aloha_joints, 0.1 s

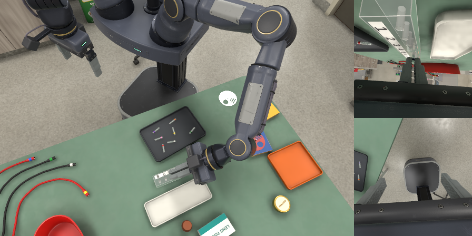R joints -46 44 -7 76 -10 74 44, 437 86 221, 0 0 -100, 0 -100 0, 110. L joints 73 55 45 74 8 50 -103, 529 463 45, 58 -58 -57, 71 71 0, 5. Torso joints 542. Camera 681 561 753, -40 -24 -88, -54 84 1
[1.276, 0.959, 0.781, 1.289, 0.138, 0.881, -1.806, 0.04, -0.809, 0.763, -0.130, 1.323, -0.181, 1.296, 0.775, 1.00, 0.542]

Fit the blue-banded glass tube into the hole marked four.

[1.277, 0.934, 0.786, 1.296, 0.144, 0.891, -1.792, 0.02, -0.809, 0.762, -0.130, 1.323, -0.181, 1.295, 0.775, 1.00, 0.542]
